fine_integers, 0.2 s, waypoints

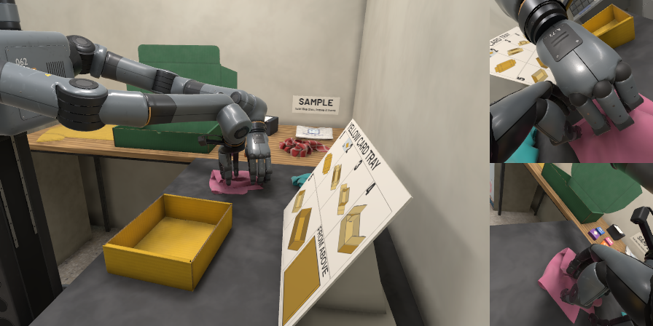R 603 100 43, 4 1 -100, -33 95 -1, 31, tips 17 22 124, 26 70 125, 6 70 125, -15 71 121. L 683 121 41, -1 -1 -100, -35 94 0, 31, tips 17 -23 124, 26 -70 124, 6 -71 125, -15 -71 121. Base. Camera 798 -814 444, -14 92 -35, 99 16 1
60303,10039,4291,-5120,30601,-14,3143,1713,2248,12364,2565,7039,12474,560,7042,12476,-1471,7073,12075,68262,12067,4139,5516,-30844,76,3092,1666,-2305,12351,2565,-7030,12449,560,-7065,12482,-1472,-7093,12114,0,0,0

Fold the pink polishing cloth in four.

61051,8327,4986,-5133,30610,-14,3136,1725,2246,12366,2553,7047,12471,560,7049,12473,-1504,7045,12049,69038,10402,4854,5528,-30865,63,3140,1663,-2318,12351,2563,-7096,12448,560,-7086,12489,-1469,-7078,12103,-2,0,-3
